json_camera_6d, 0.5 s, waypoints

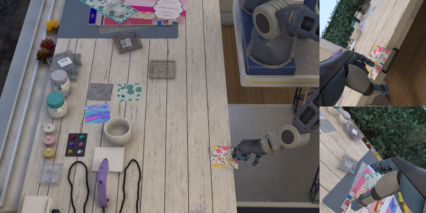R 22 -460 1978, 2 67 74, -100 -1 3, 81, tips 13 -10 103, 18 89 104, 3 90 105, -11 90 102. L 275 172 1733, -14 69 71, 93 33 -13, 36, tips 13 -6 104, 13 -73 105, 5 -37 62, -8 -34 56. Camera 1416, -2 -67 -74
{"right": {"position": [0.022, -0.460, 1.978], "rotation": [-0.024, 0.739, -0.673, -1.000, -0.006, 0.029], "gripper": 0.081, "thumb": [0.013, -0.010, 0.103], "index": [0.018, 0.089, 0.104], "middle": [0.003, 0.090, 0.105], "ring": [-0.011, 0.090, 0.102]}, "left": {"position": [0.275, 0.172, 1.733], "rotation": [0.326, -0.648, 0.689, 0.934, 0.332, -0.130], "gripper": 0.036, "thumb": [0.013, -0.006, 0.104], "index": [0.013, -0.073, 0.105], "middle": [0.005, -0.037, 0.062], "ring": [-0.008, -0.034, 0.056]}}

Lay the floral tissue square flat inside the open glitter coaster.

{"right": {"position": [0.022, -0.460, 1.978], "rotation": [-0.024, 0.739, -0.674, -1.000, -0.006, 0.028], "gripper": 0.081, "thumb": [0.013, -0.010, 0.103], "index": [0.018, 0.089, 0.104], "middle": [0.003, 0.090, 0.105], "ring": [-0.011, 0.090, 0.102]}, "left": {"position": [0.267, 0.174, 1.747], "rotation": [0.187, -0.695, 0.695, 0.870, 0.446, 0.212], "gripper": 0.028, "thumb": [0.013, -0.012, 0.105], "index": [0.013, -0.067, 0.105], "middle": [0.005, -0.037, 0.063], "ring": [-0.008, -0.033, 0.056]}}
